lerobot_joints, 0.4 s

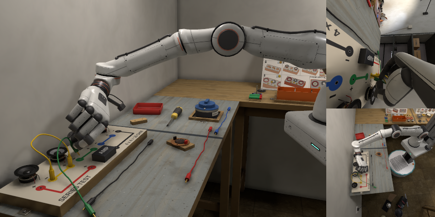R joints 13 72 40 -88 -93 41, 880 52 877, 65 40 -65, -47 88 8, 0, tips 26 51 154, 26 78 157, 9 64 90, -14 61 80, -31 59 72. Torso joints 504. Base. Camera 641 865 1232, -4 -96 -29, -100 4 -2
{"j1.pos": 12.7, "j2.pos": 71.8, "j3.pos": 39.6, "j4.pos": -87.5, "j5.pos": -92.9, "j6.pos": 40.6, "grip.pos": 0, "thumb_x.pos": 25.7, "thumb_y.pos": 51.4, "thumb_z.pos": 154.3, "index_x.pos": 26.4, "index_y.pos": 78.0, "index_z.pos": 157.0, "middle_x.pos": 9.4, "middle_y.pos": 64.1, "middle_z.pos": 89.6, "ring_x.pos": -14.3, "ring_y.pos": 61.3, "ring_z.pos": 79.6, "little_x.pos": -31.2, "little_y.pos": 59.0, "little_z.pos": 72.4, "t1.pos": 504.2, "forward.pos": 0.0, "left.pos": 0.0, "turn_left.pos": 0.0}

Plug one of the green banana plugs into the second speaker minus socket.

{"j1.pos": 12.4, "j2.pos": 73.3, "j3.pos": 38.6, "j4.pos": -87.6, "j5.pos": -92.3, "j6.pos": 39.9, "grip.pos": 0, "thumb_x.pos": 26.5, "thumb_y.pos": 56.3, "thumb_z.pos": 151.6, "index_x.pos": 27.0, "index_y.pos": 74.6, "index_z.pos": 155.3, "middle_x.pos": 9.4, "middle_y.pos": 64.2, "middle_z.pos": 90.0, "ring_x.pos": -14.3, "ring_y.pos": 61.4, "ring_z.pos": 80.2, "little_x.pos": -30.4, "little_y.pos": 58.7, "little_z.pos": 72.9, "t1.pos": 504.2, "forward.pos": 0.0, "left.pos": 0.0, "turn_left.pos": 0.0}
